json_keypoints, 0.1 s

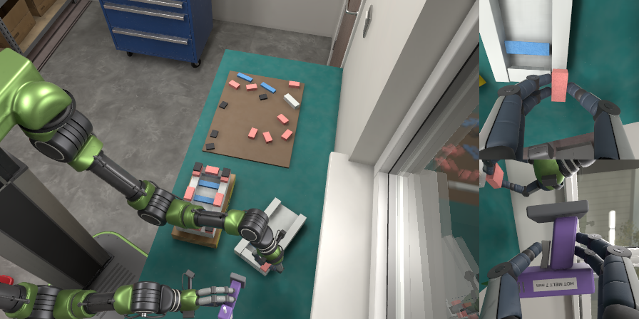R 655 173 216, 80 60 0, -1 0 100, 47, tips 0 -34 146, 12 32 147, -12 28 147. L 682 355 88, 0 0 -100, 99 -11 0, 20, tips 0 19 145, 12 -19 146, -12 -18 146. Base. Camera 796 -3 1302, -29 45 -84, 83 55 1
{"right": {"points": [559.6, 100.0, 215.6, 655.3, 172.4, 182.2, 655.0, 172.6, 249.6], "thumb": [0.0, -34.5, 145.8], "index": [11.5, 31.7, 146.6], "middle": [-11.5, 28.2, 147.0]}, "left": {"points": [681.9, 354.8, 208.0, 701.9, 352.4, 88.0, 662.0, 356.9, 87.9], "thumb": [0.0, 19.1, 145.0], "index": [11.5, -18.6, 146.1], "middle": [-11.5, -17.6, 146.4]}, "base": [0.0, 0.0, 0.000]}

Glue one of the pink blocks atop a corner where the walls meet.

{"right": {"points": [559.5, 99.8, 216.2, 655.2, 172.2, 190.3, 654.9, 172.4, 242.6], "thumb": [0.0, -28.6, 145.1], "index": [11.5, 28.8, 146.1], "middle": [-11.5, 26.0, 146.7]}, "left": {"points": [681.2, 356.9, 204.1, 693.8, 355.2, 84.1, 668.8, 358.1, 84.1], "thumb": [0.0, 16.9, 144.5], "index": [11.5, -16.9, 145.8], "middle": [-11.5, -15.1, 145.1]}, "base": [-0.1, 0.2, 0.000]}
